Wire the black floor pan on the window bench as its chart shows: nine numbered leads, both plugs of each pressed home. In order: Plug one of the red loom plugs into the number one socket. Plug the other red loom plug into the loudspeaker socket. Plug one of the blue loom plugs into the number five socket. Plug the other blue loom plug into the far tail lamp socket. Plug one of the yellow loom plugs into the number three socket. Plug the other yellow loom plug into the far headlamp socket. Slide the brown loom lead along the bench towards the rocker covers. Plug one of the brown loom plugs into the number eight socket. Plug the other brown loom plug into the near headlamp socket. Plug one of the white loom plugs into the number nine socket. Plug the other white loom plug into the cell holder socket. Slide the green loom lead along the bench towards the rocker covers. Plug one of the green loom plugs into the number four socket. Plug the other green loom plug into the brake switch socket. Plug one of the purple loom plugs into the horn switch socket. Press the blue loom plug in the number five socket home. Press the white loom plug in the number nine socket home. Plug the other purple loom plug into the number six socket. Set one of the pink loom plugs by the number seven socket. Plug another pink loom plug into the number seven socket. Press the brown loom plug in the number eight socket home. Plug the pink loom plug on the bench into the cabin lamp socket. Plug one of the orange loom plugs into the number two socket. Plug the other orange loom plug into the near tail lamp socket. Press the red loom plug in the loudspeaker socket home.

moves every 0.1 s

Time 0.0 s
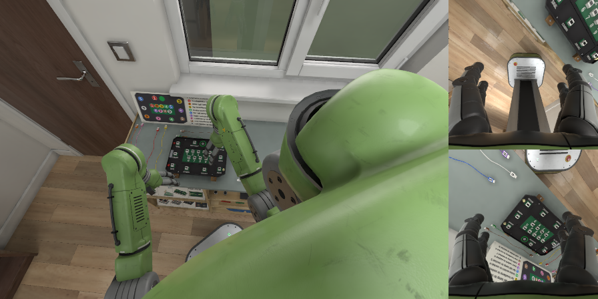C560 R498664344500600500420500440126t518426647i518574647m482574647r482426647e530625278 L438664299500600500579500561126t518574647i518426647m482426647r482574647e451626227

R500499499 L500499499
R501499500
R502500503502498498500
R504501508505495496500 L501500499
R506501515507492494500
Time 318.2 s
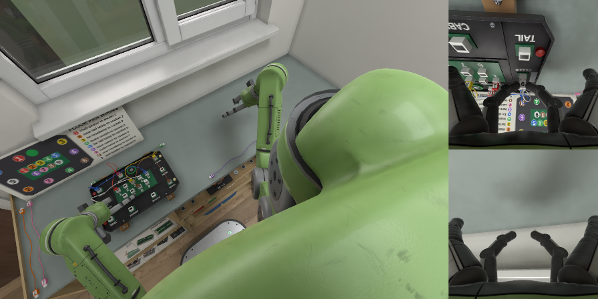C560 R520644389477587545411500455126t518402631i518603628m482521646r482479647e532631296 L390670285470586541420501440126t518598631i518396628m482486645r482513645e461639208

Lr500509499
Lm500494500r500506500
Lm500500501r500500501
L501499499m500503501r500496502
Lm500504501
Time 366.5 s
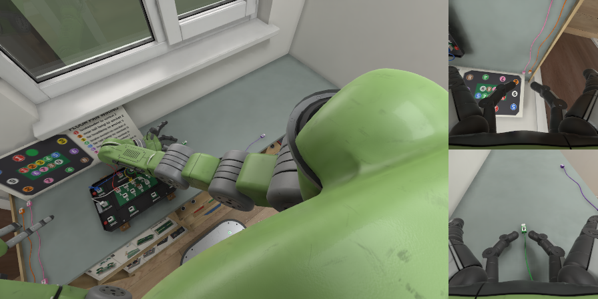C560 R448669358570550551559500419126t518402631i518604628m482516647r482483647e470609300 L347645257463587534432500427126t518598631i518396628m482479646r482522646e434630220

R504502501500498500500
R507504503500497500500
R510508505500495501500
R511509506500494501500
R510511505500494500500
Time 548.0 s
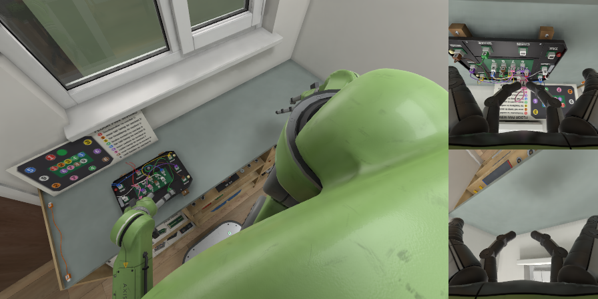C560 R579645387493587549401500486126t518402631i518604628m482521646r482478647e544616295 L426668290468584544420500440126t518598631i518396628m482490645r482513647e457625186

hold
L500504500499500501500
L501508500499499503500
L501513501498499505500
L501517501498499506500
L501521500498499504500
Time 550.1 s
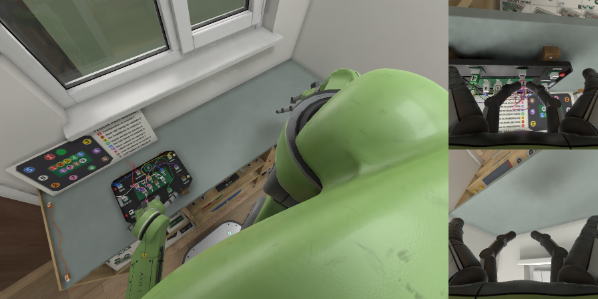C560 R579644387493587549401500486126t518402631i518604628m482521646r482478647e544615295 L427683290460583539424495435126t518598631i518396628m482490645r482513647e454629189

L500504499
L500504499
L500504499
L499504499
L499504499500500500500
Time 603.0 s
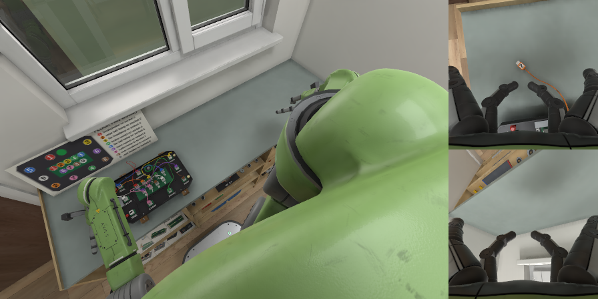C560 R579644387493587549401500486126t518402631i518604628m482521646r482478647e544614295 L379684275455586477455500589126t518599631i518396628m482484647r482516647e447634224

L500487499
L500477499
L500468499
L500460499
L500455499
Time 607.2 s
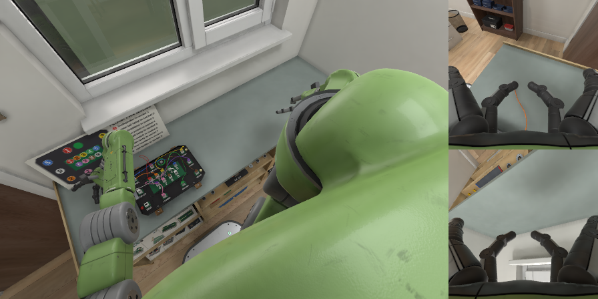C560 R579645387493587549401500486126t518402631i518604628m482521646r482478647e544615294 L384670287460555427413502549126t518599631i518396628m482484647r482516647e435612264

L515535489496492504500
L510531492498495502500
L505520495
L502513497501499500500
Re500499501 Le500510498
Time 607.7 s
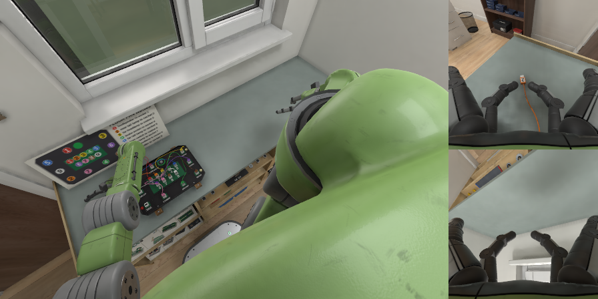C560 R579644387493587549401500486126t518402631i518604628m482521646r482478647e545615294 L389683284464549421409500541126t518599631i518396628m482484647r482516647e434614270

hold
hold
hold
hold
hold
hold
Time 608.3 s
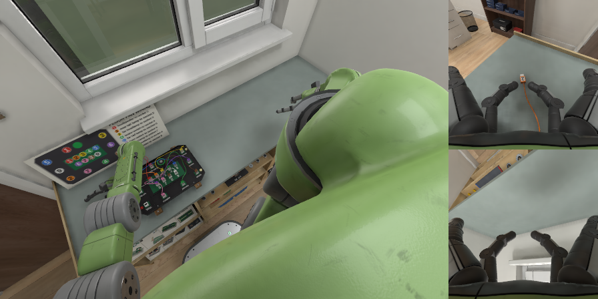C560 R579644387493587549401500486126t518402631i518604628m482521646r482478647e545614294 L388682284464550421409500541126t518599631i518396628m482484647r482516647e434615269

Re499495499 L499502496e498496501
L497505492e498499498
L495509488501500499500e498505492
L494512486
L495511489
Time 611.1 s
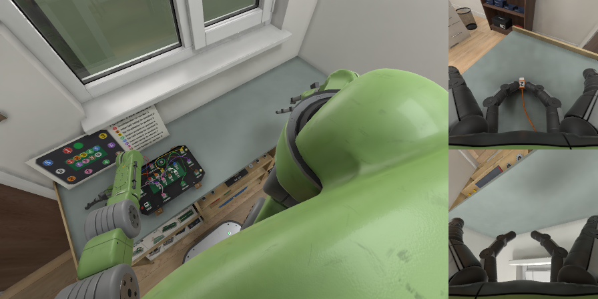C560 R579645387493587549401500486126t518402631i518604628m482521646r482478647e544614294 L386690278465551422409500541126t518599631i518396628m482486646r482510645e433619265

L502483499503499501500m498509496r501491496
L505474499506498502500m498509496r501491496
Re500501500 L509464498511496504500m498509496r501491496e511494474
L512457499515494506500m498510497r501491497
L516457500520492508500m497510497r501492497
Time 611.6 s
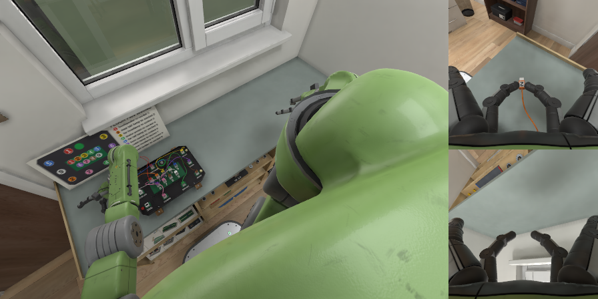C560 R580646387493587549401500486126t518402631i518604628m482521646r482478647e544615294 L389677279465561429407489536126t518599631i518396628m482486646r482510645e438618254

L519463500523490508500m497510497r501492497
L519471500525488507500
L519481500525488507500
L520490501525488506500
L520496502525488505500
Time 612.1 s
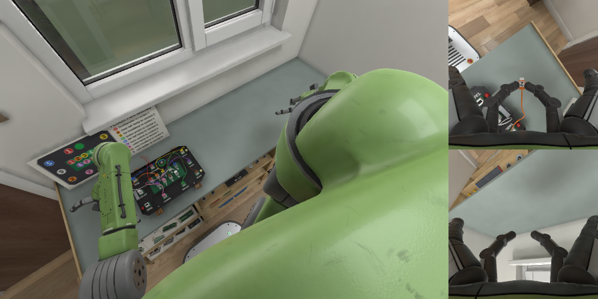C560 R579646387493587549401500486126t518402631i518604628m482521646r482478647e544615294 L399665281466583455406466508126t518599631i518396628m482486647r482510645e446613236

Re500499500 L520500502526488503500e512510465
Re500498500 L520502501526488502500e513514463
L521504501527488501500
L520504502527488500500
L520504503526488499500
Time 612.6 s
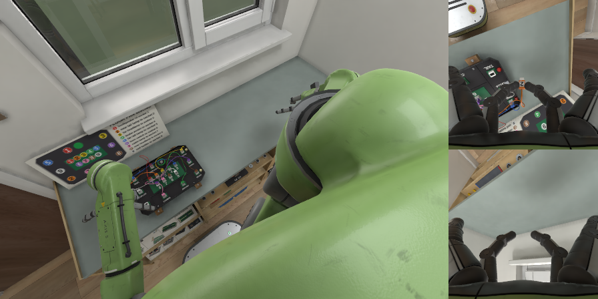C560 R579645387493587549401500486126t518402631i518604628m482521646r482478647e544614295 L410665283468594491410467472126t518599631i518396628m482486647r482510645e453617216

L520504503526489498500
L520504504527489496500
L519504504526490495500
L517503503522492496500
L514503503518494496500
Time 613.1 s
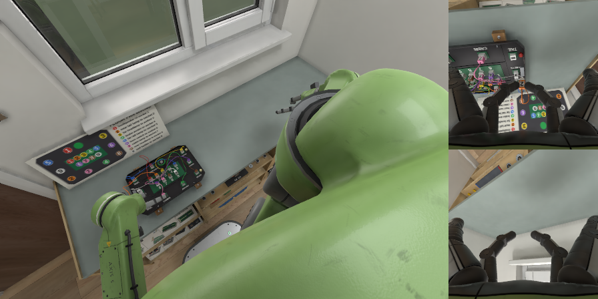C560 R579645387493587549401500486126t518402631i518604628m482521646r482478647e544614295 L420667287471592527417490445126t518599631i518396628m482486647r482510645e458619196

L509503502513496497500
L504502501507497498500
L502501500503499499500
hold
Le500525501
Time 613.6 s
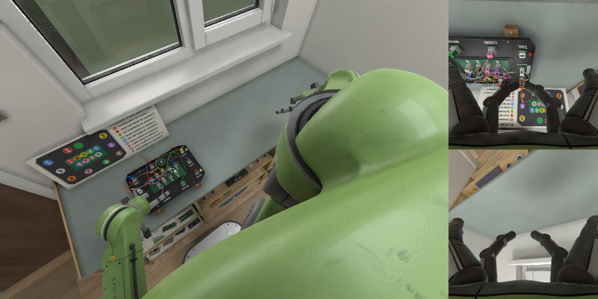C560 R579645387493587549401500486126t518402631i518604628m482521646r482478647e544614295 L423667288473589537419500441126t518599631i518396628m482486647r482510645e459619191

hold
hold
L499501499
L500504499500500501500
Re500499500 L500508499500501502500e499506498
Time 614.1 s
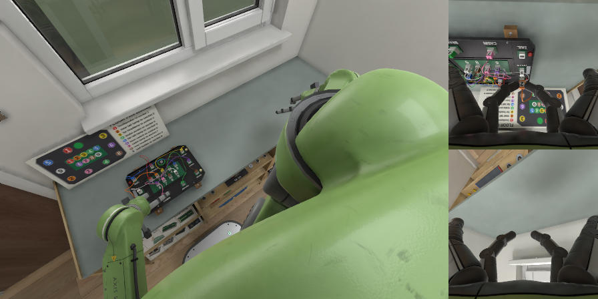C560 R579645387493587549401500486126t518402631i518604628m482521646r482478647e544614295 L423668288472588537419499441126t518599631i518396628m482486647r482510645e459619191

L500513499500502502500
L500518499501502503500
L500521500
L500523499500501501500
L500521499
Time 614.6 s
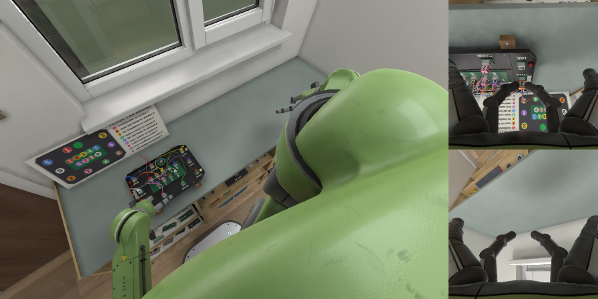C560 R579644387493587549401500486126t518402631i518604628m482521646r482478647e544613295 L423678288470587538418497443126t518599631i518396628m482486647r482510645e459622189

L500517499
L500512499
L499507499
L499504499
hold
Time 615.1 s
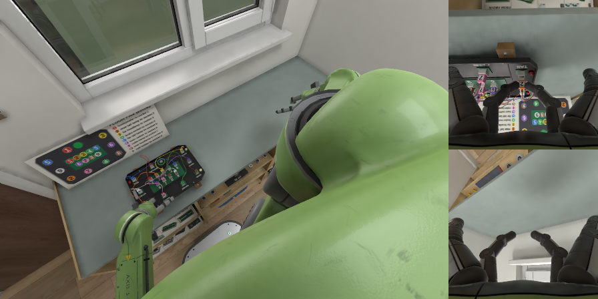C560 R579644387493587549401500486126t518402631i518604628m482521646r482478647e544613295 L423683288470587538418497443126t518599631i518396628m482486647r482510645e459623189

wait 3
L500500499
L500502500
Re500499500 L500503500e499506501
Re500498500 L500504500e499508500
L500504499
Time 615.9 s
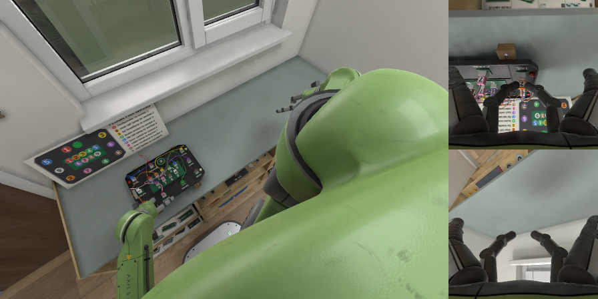C560 R579643387493587549401500486126t518402631i518604628m482521646r482478647e544611294 L423683289470587538418497443126t518599631i518396628m482486647r482510645e459624189

L500504499
hold
hold
L499503499
L499504499
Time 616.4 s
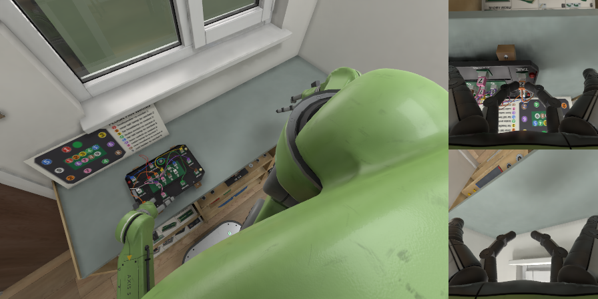C560 R579643387493587549401500486126t518402631i518604628m482521646r482478647e544611295 L423683289470587539418497443126t518599631i518396628m482486647r482510645e459624189

L500505499
L500505499
hold
L499504499
hold
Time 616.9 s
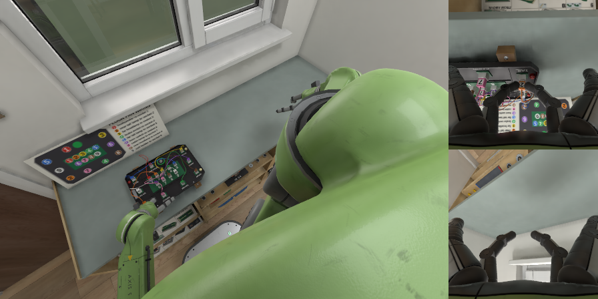C560 R579643387493587549401500486126t518402631i518604628m482521646r482478647e544611295 L423684289470587539418497443126t518599631i518396628m482486646r482510645e459625189

hold
Lm500494500r500505500
Lm500491500r500508500
Lm500490500r500509499
Lm500495500r500505500
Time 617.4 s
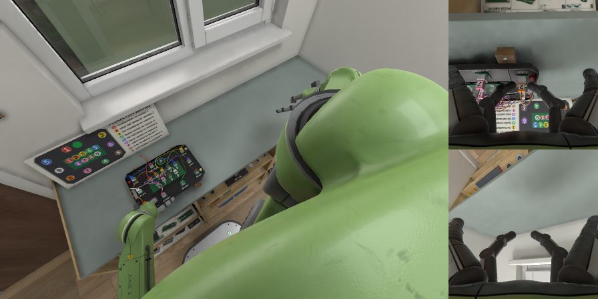C560 R579643387493587549401500486126t518402631i518604628m482521646r482478647e544611294 L423685288470587538418497443126t518599631i518396628m482478646r482517644e459625189

Lm500501500r500499501
Lm500504500r500496502
Lm500504500
Lr500497501
hold
hold
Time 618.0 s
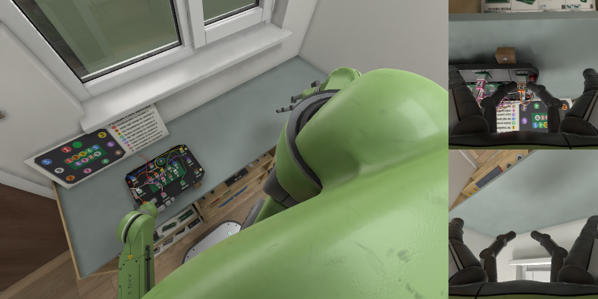C560 R579643387493587549401500486126t518402631i518604628m482521646r482478647e544611294 L423685288470587538418497443126t518599631i518396628m482482646r482513646e459625189

L500498500
L500495500
Re500499500 L499492500e500504500
L499491499e500504500
L499492500501498499500
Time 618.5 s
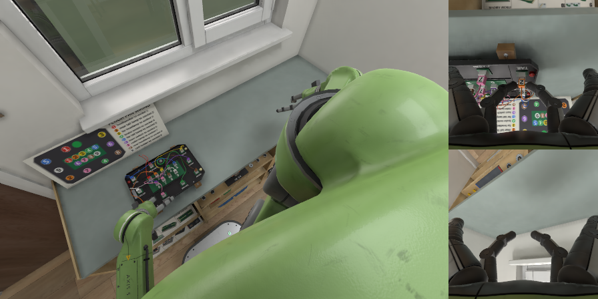C560 R579642387493587549401500486126t518402631i518604628m482521646r482478647e544610294 L423681289470587538418497443126t518599631i518396628m482482646r482513646e459625189

L499494500502497498500
L499497500502497498500
hold
hold
Lm500509500r500493499
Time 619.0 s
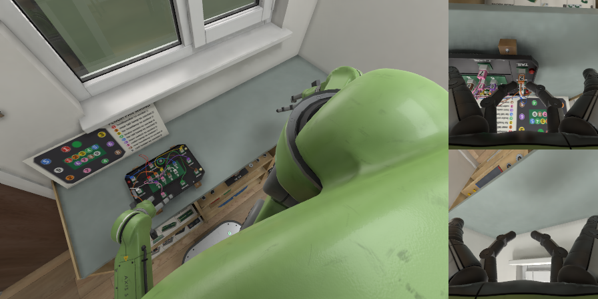C560 R579642387493587549401500486126t518402631i518604628m482521646r482478647e544610294 L422680289471587539420500440126t518599631i518396628m482482646r482513646e459625189

Lm500510500
Lm500511499
Lm500509498
Lm500511497r500497500
Lm500513496r500496499
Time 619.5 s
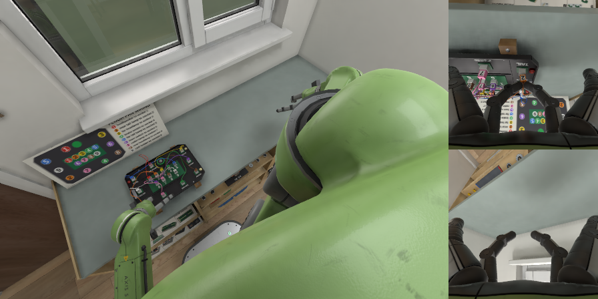C560 R579642387493587549401500486126t518402631i518604628m482521646r482478647e544610294 L422680289471587539420500440126t518599631i518396628m482493646r482509647e459625189

Lm500513495r500493498
L499501499m500513494r500490496
Lr500488494
Lm500511494r500486493
hold
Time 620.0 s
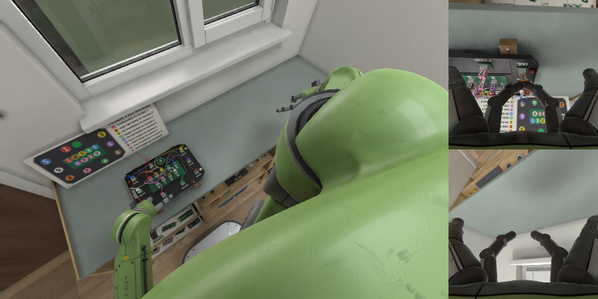C560 R579642387493587549401500486126t518402631i518604628m482521646r482478647e544610294 L422680289471587539420500440126t518599631i518396628m482494646r482509647e459625189

hold
L500501499
hold
L501501500
hold
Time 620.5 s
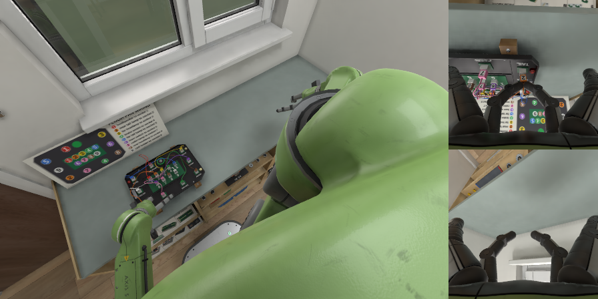C560 R579642387493587549401500486126t518402631i518604628m482521646r482478647e544610294 L423680289470587539420500440126t518599631i518396628m482493646r482509647e459625189

Lm500501499r500497498
L500501500r500494497
Lr500492496
Lm500503498r500490495
L500501500m500504498r500489495
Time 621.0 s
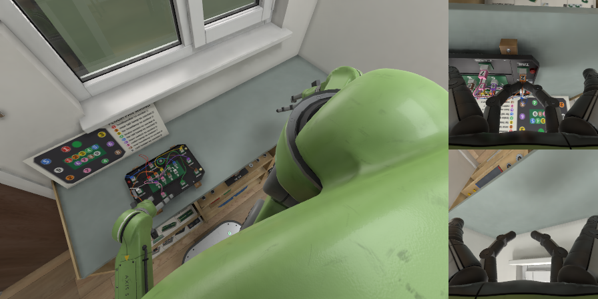C560 R579642387493587549401500486126t518402631i518604628m482521646r482478647e544610294 L423680289470587539420500440126t518599631i518396628m482491646r482507645e459625189

Lm500507497r500488495
hold
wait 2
L500502500500500500500
Re500499500 L499504500e500506500
L499505500
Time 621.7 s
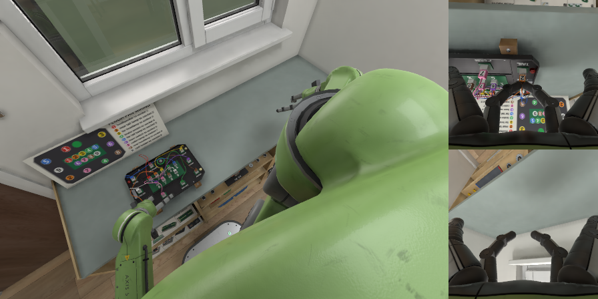C560 R579642387493587549401500486126t518402631i518604628m482521646r482478647e544610294 L423680289470587540420499440126t518599631i518396628m482491646r482506645e459625190

L500507500m500506499r500500501
L500508500m500509498
L500508500m500512497
L500509499m500512496r500498500
Lm500513495r500496499
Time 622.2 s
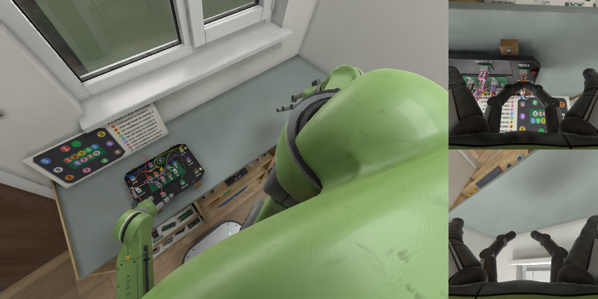C560 R579642388493587549401500486126t518402631i518604628m482521646r482478647e543609295 L422680290469586540420500440126t518599631i518396628m482493646r482509646e458626190

Lm500513494r500493499
hold
hold
L498508498
L498506498
L498503498
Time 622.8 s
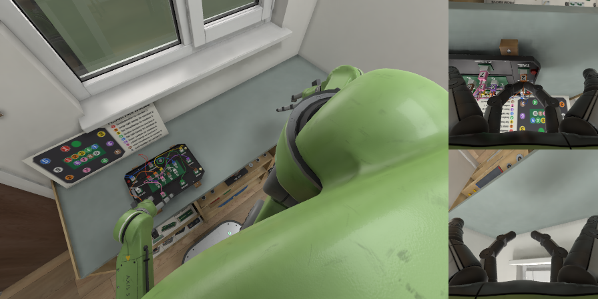C560 R579642388493587549401500486126t518402631i518604628m482521646r482478647e543609295 L422680290469586540420500440126t518599631i518396628m482493646r482508646e458626189

L499500499
L499500499
L499500499m500502498r500497498
Lm500502497r500495496
Lm500501497
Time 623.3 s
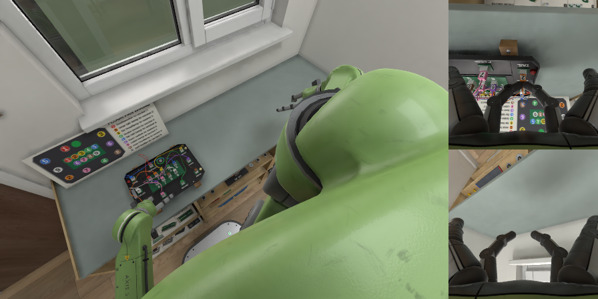C560 R579641387493587549401500486126t518402631i518604628m482521646r482478647e544609294 L423680289470587539420499440126t518599631i518396628m482492646r482507646e459625189

Lm500492499r500508499
Lm500492499r500508499
Lm500491499r500509499
Lm500490501r500511501
Lm500493502r500508502
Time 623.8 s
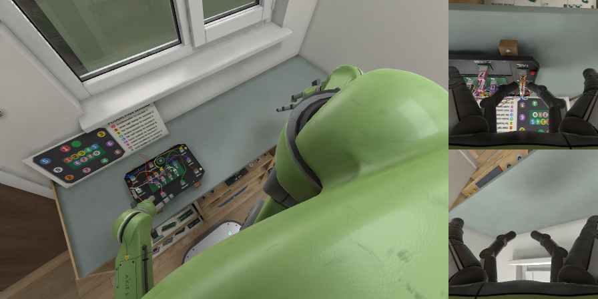C560 R579641387493587549401500486126t518402631i518604628m482521646r482478647e544609294 L423680289470587539420499440126t518599631i518396628m482482645r482516644e459625190

Lm500496502r500505502
hold
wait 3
Re499494499 L501496497e500493497
L503491495e500493494
L504482494
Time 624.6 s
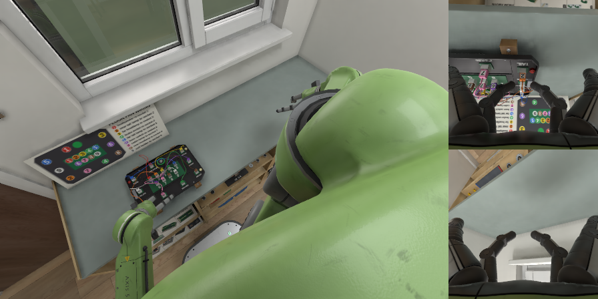C560 R579643387493587549401500485126t518402631i518604628m482521646r482478647e544609294 L423680288470587539420499440126t518599631i518396628m482478646r482521646e459625188

L504473494
L502459497
L501454498
L499459499
L499469500
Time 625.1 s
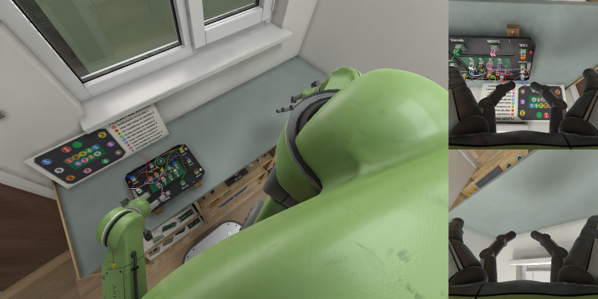C560 R579643387493587549401500486126t518402631i518604628m482521646r482478647e544609294 L425661287470587540420500440126t518599631i518396628m482478646r482521646e459621188

L499483500
hold
hold
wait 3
Lt500490508
Lt500498501
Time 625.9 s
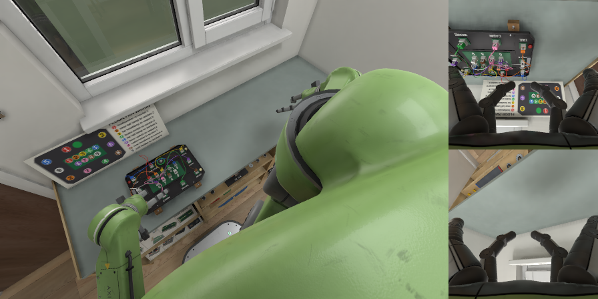C560 R579643387493587549401500486126t518402631i518604628m482521646r482478647e544609294 L424656287470587539420499440126t518597632i518396628m482478646r482521646e458620189

Lt500502498
Lt500506495
hold
hold
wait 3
Re499494499 L504500503501500500500t500499500e497496499
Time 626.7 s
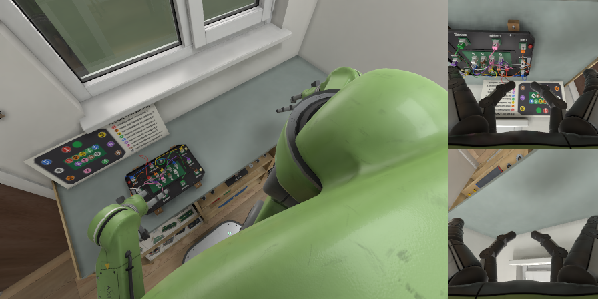C560 R579643387493587549401500486126t518402631i518604628m482521646r482478647e544610294 L424657287470587539420499440126t518599631i518396628m482478646r482521646e458620189

Re499493499 L509502507502500501500e493500499
L517504513504500503500
L523507519505500504500
L530508525507500504500
L534510528508501504500
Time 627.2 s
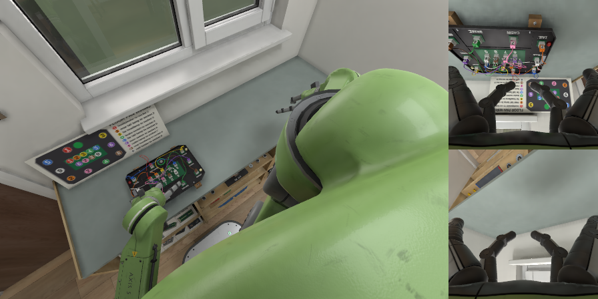C560 R579644387493587549401500486126t518402631i518604628m482521646r482478647e544609294 L436661297465581546420500440126t518598631i518396628m482478646r482521646e452623192

L533510526507501504500
L528508522506501504500
L520505516505501503500
L513503510
L507501504502500500500
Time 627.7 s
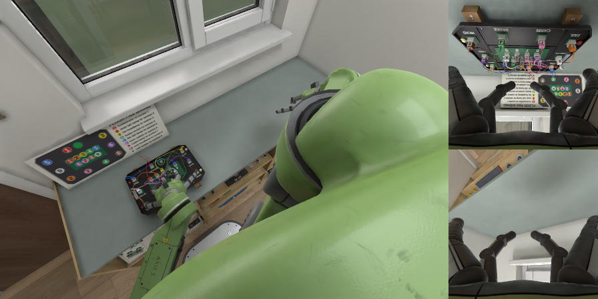C560 R579644387493587549401500486126t518402631i518604628m482521646r482478647e543609293 L447664307461575553419500441126t518598631i518396628m482478646r482521646e448626200

hold
hold
L499500499
hold
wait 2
Lm500507500r500493500
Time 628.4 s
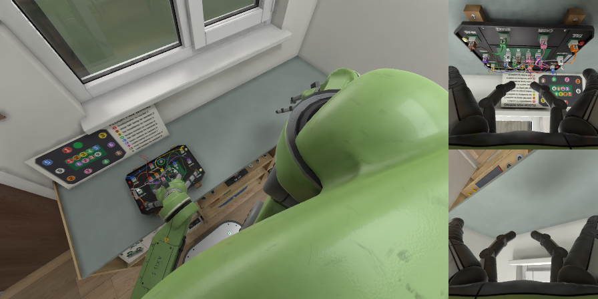C560 R579644387493587549401500486126t518402631i518604628m482521646r482478647e543609293 L447664307461575553420501441126t518598631i518396628m482478646r482521646e448627201

hold
hold
hold
hold
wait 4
L494500505498500499500
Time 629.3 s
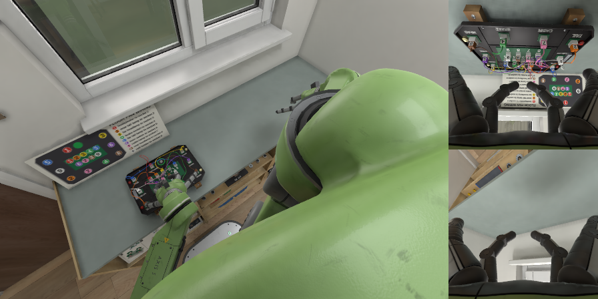C560 R579644387493587549401500486126t518402631i518604628m482521646r482478647e543609294 L447664307461575553420501441126t518598631i518396628m482485646r482514646e448627201

L488500512496500498500
L478499522495499497500
L469499530493499496500
L460501537492500495500
L456503538493500495500
